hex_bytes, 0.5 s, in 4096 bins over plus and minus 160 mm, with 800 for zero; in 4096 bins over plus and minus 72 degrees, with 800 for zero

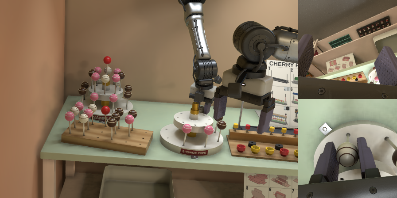R 260 624 1637, 6 99 15, 87 2 -49, 30. L 230 358 899, 0 100 0, -80 0 60, 94. Base. Camera 724, 3 34 94, 100 -8 0

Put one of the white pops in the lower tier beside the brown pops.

7F8804809800800800947800800800800800800000800800800
